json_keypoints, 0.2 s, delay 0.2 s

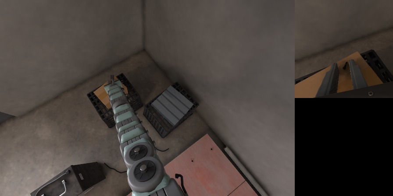R 836 -4 260, 75 0 -66, 0 -100 0, 24. Base. Head -26 69. Camera 270 -24 1207, 33 -16 -93, -43 -90 0
{"arm": {"points": [746.6, -4.0, 339.2, 836.3, 18.0, 259.5, 836.3, -26.4, 259.6]}, "base": [0.0, 0.0, 0.000], "head": [-0.449, 1.198]}

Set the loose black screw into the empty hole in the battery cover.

{"arm": {"points": [751.3, -4.4, 338.4, 840.4, 17.7, 257.9, 840.4, -26.7, 258.0]}, "base": [0.2, -0.1, 0.000]}
